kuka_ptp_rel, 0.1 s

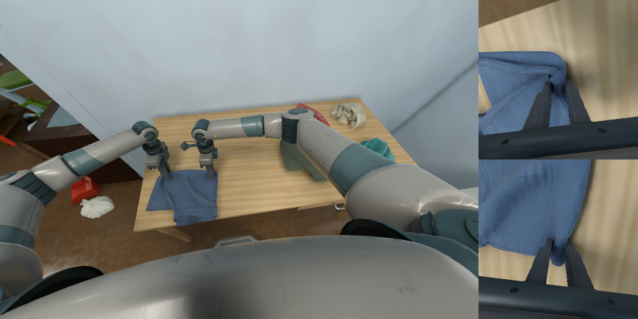R joints 65 6 -94 82 -102 81 -6, 505 72 819, -20 3 -98, 97 -13 -21, 23. L joints 54 44 -76 95 72 -89 -45, 529 282 819, -20 1 -98, 98 -8 -20, 23. Torso joints 813. Base. Head -9 57. Camera 125 -9 1525, 53 -8 -84, -15 -99 0

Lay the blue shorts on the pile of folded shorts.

R: PTP_REL {A1 0.03, A2 -0.12, A3 -0.06, A4 0.01, A5 0.04, A6 0.17, A7 0.17}
R: GRIP(13.5)
L: PTP_REL {A1 -0.13, A2 0.20, A3 0.03, A4 0.35, A5 -0.09, A6 0.15, A7 0.13}
L: GRIP(13.3)
